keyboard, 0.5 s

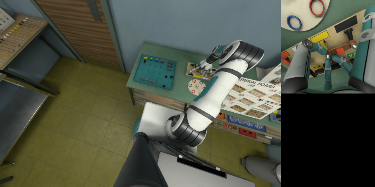R 581 789 539, 0 100 0, 12 0 99, 22, tips 0 -19 132, 113 -37 129, 11 15 132, -12 15 133, -110 -36 132. Base. Camera 818, 0 93 36, 100 0 0

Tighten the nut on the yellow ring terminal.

> x9 thumb 0 3 0 middle -3 -3 0 ring 3 -3 -1 little -1 0 -1
